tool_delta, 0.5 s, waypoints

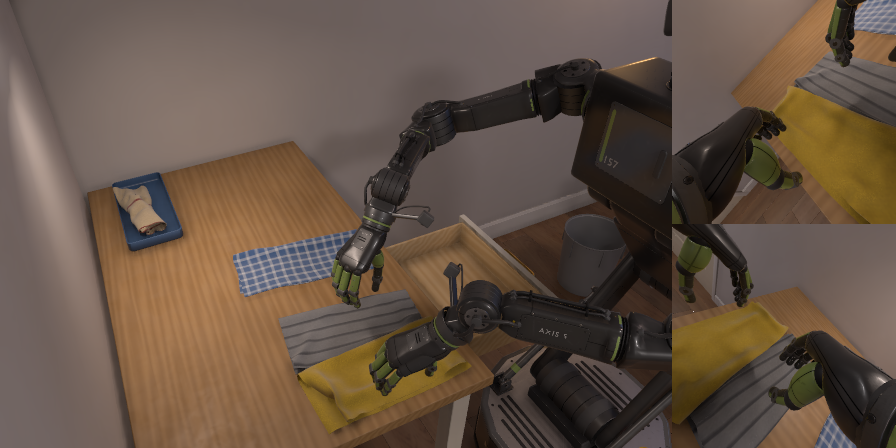R 31 795 812, 3 100 -9, -69 -4 -72, 45, tips 15 17 124, 21 77 126, 4 77 125, -12 77 121, -27 79 109. L 95 820 633, 0 100 10, 100 -1 6, 70, tips 15 -4 124, 21 -89 125, 4 -89 125, -13 -90 122, -27 -90 109. Base. Camera 1672, -2 60 80, 100 4 0

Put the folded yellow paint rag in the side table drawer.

R500500500t500499500i500500500m500499500r500500500 L492493555504493471499t500499500i500500500m500500500r500500500l500500500 B500500500
